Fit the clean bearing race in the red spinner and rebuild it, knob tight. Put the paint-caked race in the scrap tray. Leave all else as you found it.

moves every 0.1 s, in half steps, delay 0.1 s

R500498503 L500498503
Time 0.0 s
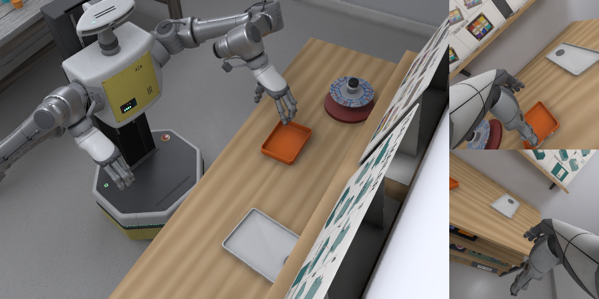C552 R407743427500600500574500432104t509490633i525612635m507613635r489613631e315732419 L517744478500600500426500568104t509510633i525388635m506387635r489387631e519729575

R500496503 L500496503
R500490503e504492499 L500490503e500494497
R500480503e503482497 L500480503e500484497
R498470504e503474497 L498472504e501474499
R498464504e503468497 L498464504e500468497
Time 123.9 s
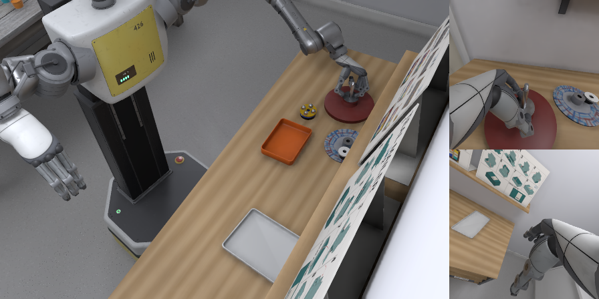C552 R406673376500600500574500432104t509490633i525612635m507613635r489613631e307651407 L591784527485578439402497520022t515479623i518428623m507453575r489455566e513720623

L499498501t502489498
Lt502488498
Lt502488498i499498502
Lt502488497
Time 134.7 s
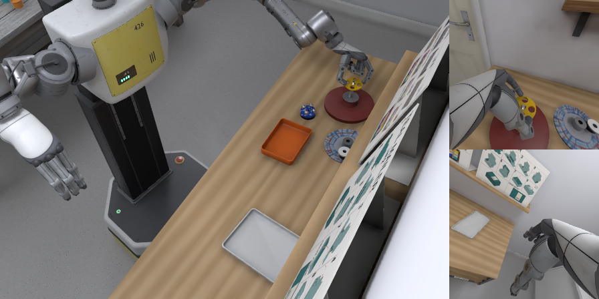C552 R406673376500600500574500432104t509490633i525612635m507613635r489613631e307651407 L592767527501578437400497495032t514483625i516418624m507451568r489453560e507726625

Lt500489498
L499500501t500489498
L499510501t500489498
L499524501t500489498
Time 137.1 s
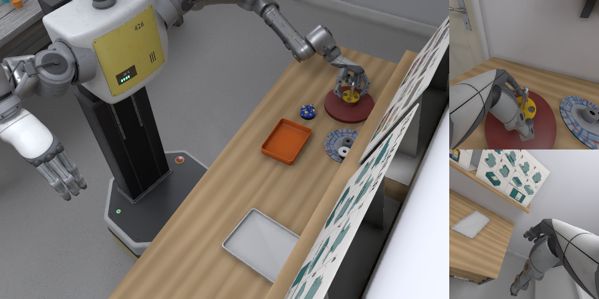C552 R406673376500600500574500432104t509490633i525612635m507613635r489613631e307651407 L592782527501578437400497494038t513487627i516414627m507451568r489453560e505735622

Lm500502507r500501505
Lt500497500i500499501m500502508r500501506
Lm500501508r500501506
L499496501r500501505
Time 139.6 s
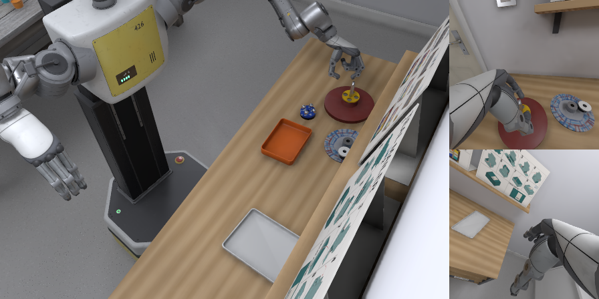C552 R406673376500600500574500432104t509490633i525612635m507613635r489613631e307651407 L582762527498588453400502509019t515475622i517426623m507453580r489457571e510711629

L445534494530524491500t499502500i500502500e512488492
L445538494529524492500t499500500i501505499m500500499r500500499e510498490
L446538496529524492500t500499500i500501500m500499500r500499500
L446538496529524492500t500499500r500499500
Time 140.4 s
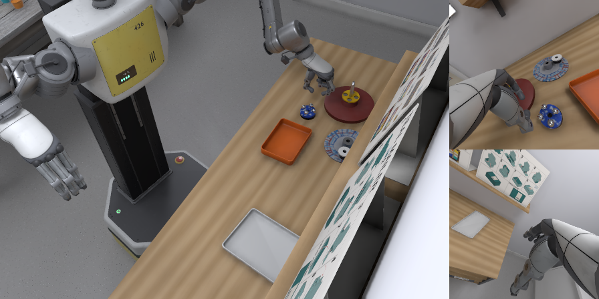C552 R406673376500600500574500432104t509490633i525612635m507613635r489613631e307651407 L561777526500600493410503542014t516472622i518430623m507453580r489456571e513711625

L480536499507506499500
L490530501503502500500
L496516501t500499500
hold
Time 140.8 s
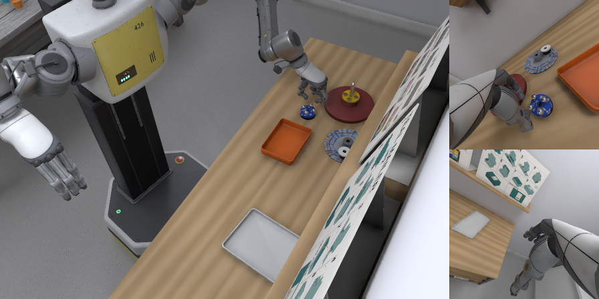C552 R406673376500600500574500432104t509490633i525612635m507613635r489613631e306650407 L557785526501600499412502548014t516471622i518429624m507453581r489456572e513717624

hold
hold
L501512499
L504526496
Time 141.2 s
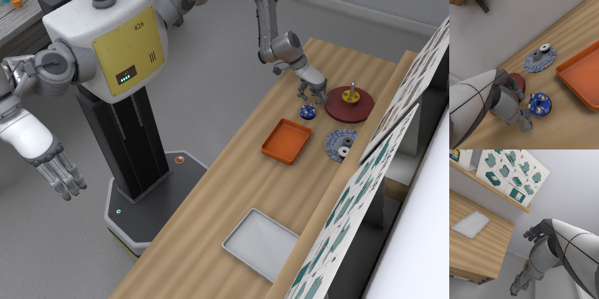C552 R406673376500600500574500432104t509490633i525612635m507613635r489613631e306650407 L557786526501600499412501548014t516471622i518428624m507453581r489456572e513718624

L503528497
L500520500
L499510501
hold
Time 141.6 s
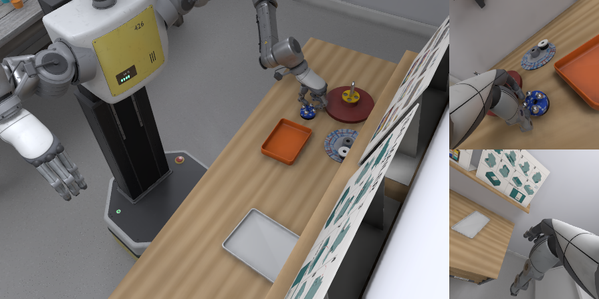C552 R406673376500600500574500432104t509490633i525612635m507613635r489613631e306651407 L557792525501600499412501548014t516470622i518428624m507453581r489456572e512723622

hold
hold
Lt500498500i500502500
Lt501495500i500505500
L500500503t501495500
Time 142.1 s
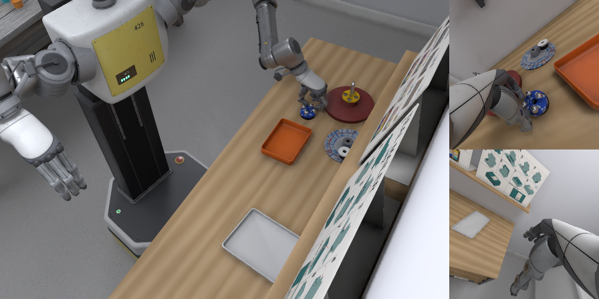C552 R406673376500600500574500432104t509490633i525612635m507613635r489613631e306650407 L557792525501600499412501548013t516470622i518429624m507453581r489456572e512723622

Lt501495500i500500499
Lt501495500i500498500
Lt501495500
Lt501495500
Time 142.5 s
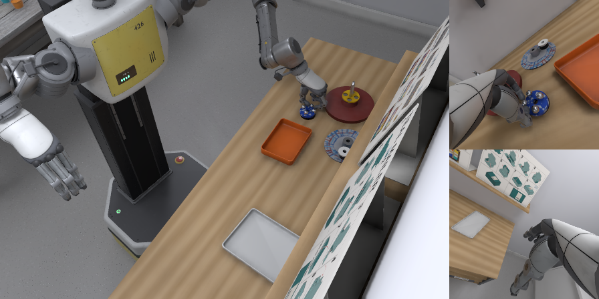C552 R406673376500600500574500432104t509490633i525612635m507613635r489613631e306650407 L557792525501600499412501548006t517463622i518430624m507453581r489456572e512723622

Lt501495500
Lt501495500
Lt500499500i500502499
Lt500497499i501506498m500500498r500500498
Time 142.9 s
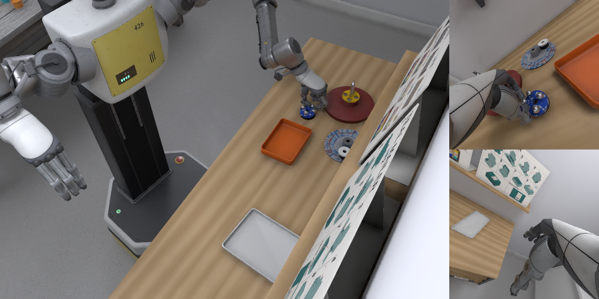C552 R406673376500600500574500432104t509490633i525612635m507613635r489613631e306651407 L557792525501600499412501548001t518458622i518429624m507453581r489456572e512723622

Lt500494497i501510496m500500496r500500497
Lt501493496i502510496r500500497
L499498501t501492497m500500497r500500497
L499494501t500494498i501506498m500500497r500500497
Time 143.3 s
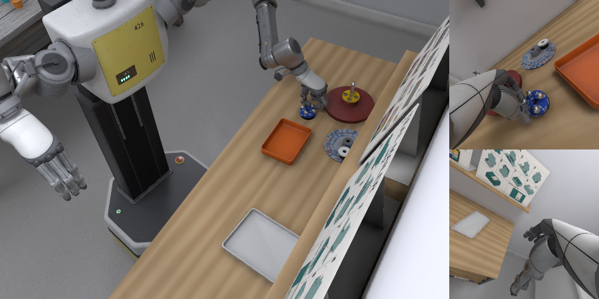C552 R406673376500600500574500432104t509490633i525612635m507613635r489613631e306651407 L558792525501600499412501548000t518458622i518431623m507453577r489456569e512723622

L497480500t500497499i500504499m500500497r500500497
L500466500t500497499m500500497r500500497
L513450505t500497499m500500497r500499497
L529436508500498500500t500496499e521438502
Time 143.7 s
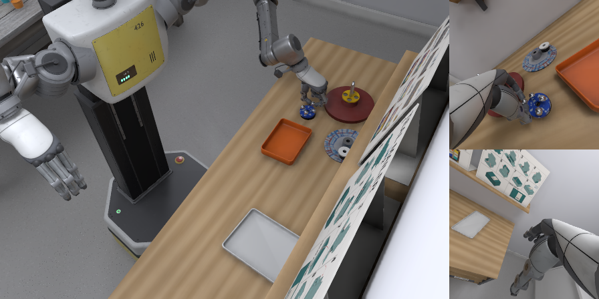C552 R406673376500600500574500432104t509490633i525612635m507613635r489613631e306650407 L558787525501600499412501548001t518459622i518431624m507453573r489456565e512721623

L551432513500496500500e524430499
L569434515500496500500e524432494
L579434516500496500500
L580434518500496500500
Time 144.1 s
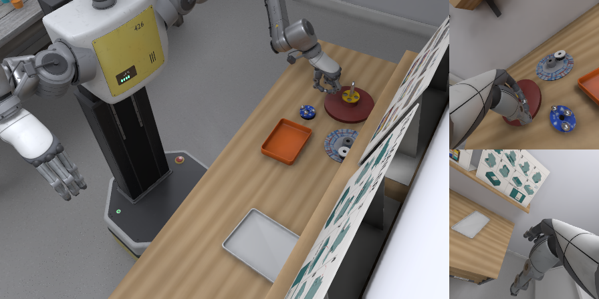C552 R406673376500600500574500432104t509490633i525612635m507613635r489613631e307651407 L568775527501600499411501546001t518459622i518431624m507453572r489455563e517707623

L582442519499494499500t500495498i501505498m500499499r500499500
L584456519499494499500t500494498i501506498m500499498r500499499
L577490518t500493498i501507498m500499498r500499498
L562528516501496499500t500493497i501508497m500500498r500499498
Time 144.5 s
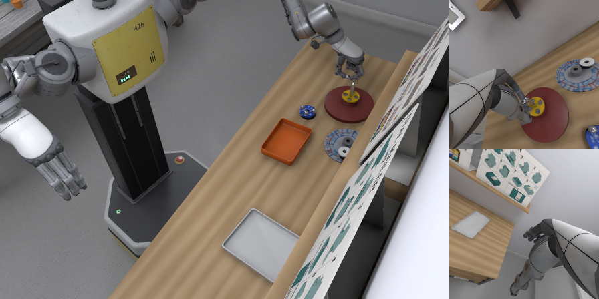C552 R406673376500600500574500432104t509490633i525612635m507613635r489613631e307651407 L588763531501600499409501542001t518459622i518431623m507452570r489454563e520698620

L534556509t500492497m500500498r500499498
L510566505t500492497i501509497
L499562501t500492497
L496550501t500495498i501506498
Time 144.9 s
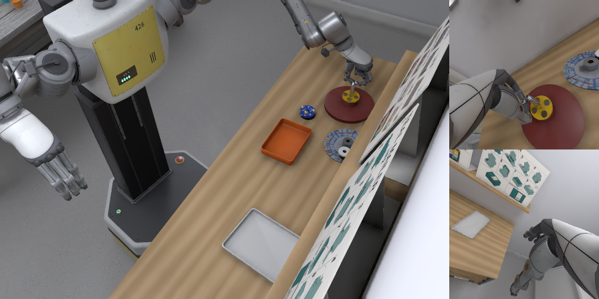C552 R406673376500600500574500432104t509490633i525612635m507613635r489613631e307651407 L594775533501600499409501541001t518458622i518431624m507452568r489453560e522706617

L497536500t500497499i501504499
L497526500t500497499m500500502r500501501
L497514500t500496499r500501502
Lt500496499m500500502
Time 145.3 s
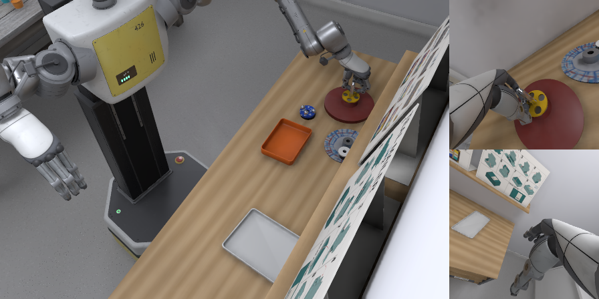C552 R406673376500600500574500432104t509490633i525612635m507613635r489613631e306651407 L594782533501600499409501541002t518459622i518431624m507452568r489454561e521713616

hold
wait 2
L494498503
L491498505
hold
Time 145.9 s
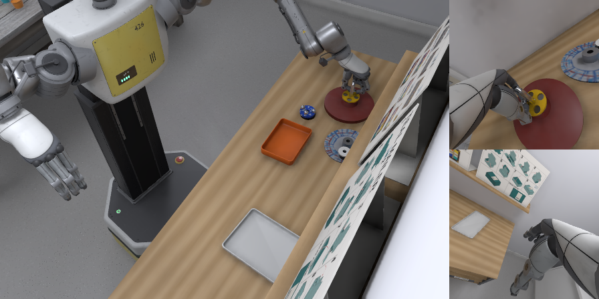C552 R406673376500600500574500432104t509490633i525612635m507613635r489613631e307651407 L594783533501600499409502541002t518459622i518431624m507452570r489454562e521714616

hold
hold
Lt500497499i500503499m500500501r500500501
Lt500499500i500501500
Lt500501500i500499500m500500499r500500499
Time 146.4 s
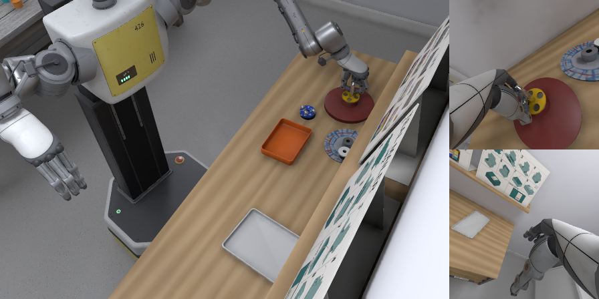C552 R406673376500600500574500432104t509490633i525612635m507613635r489613631e307651407 L593783533501600499409502541002t518459622i518431624m507452570r489454562e521713617

Lm500500499r500500499
Lt500501500i500499500
Lt500501500i500499500
Lt500503500i500496500
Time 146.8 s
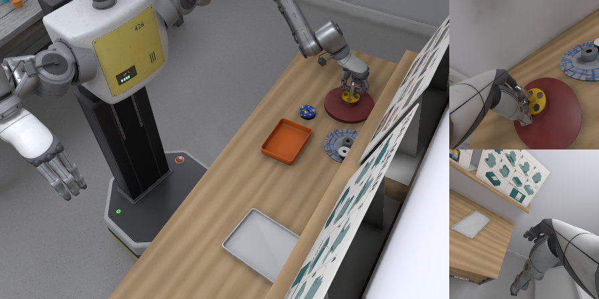C552 R406673376500600500574500432104t509490633i525612635m507613635r489613631e307651407 L593782533501600499409502541004t518461623i518430624m507452570r489454562e521713617

Lt499508500i499493500m500501503r500501503
Lt499509500m500501506r500501505
Li499497500m500501508r500502507
Lm500500506r500501506
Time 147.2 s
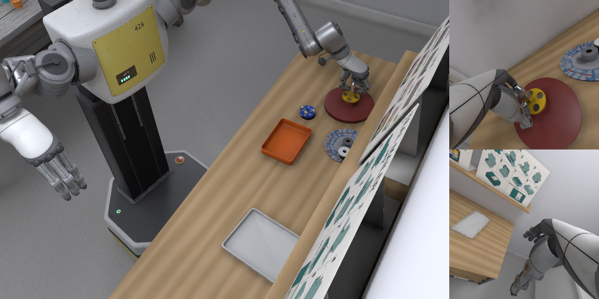C552 R406673376500600500574500432104t509490633i525612635m507613635r489613631e307651407 L593782533501600499409502541013t517467623i518424624m507453573r489455565e521713617

Li500500499m500500504
L499494501r500500502
L497476500i500501500
L497454500i500502500m500500501
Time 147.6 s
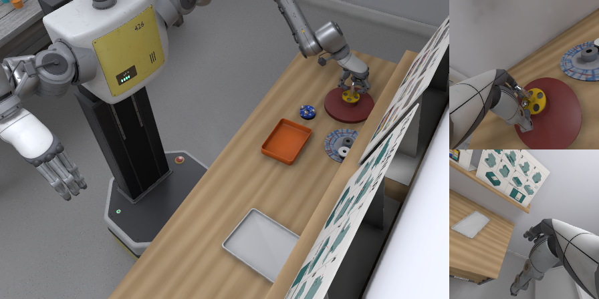C552 R406673376500600500574500432104t509490633i525612635m507613635r489613631e307651407 L593782533501600499409502541016t516470623i517424623m507453579r489456571e521713617

L499430501i500503501
L496416501500502500500i500503500
L480422494500508500500i500503500e504432507
L465440486500516500500
